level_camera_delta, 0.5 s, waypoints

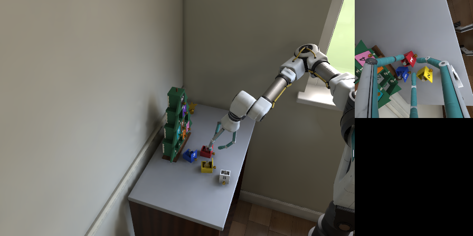R 171 1055 1055, -29 95 11, 15 16 -98, 48, tips 0 -38 199, 13 7 200, -33 19 200. Base. Camera 1912, -1 64 77, 100 1 0

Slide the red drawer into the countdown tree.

R491549507500500500499t500499500i500500500m500500500 B500500500
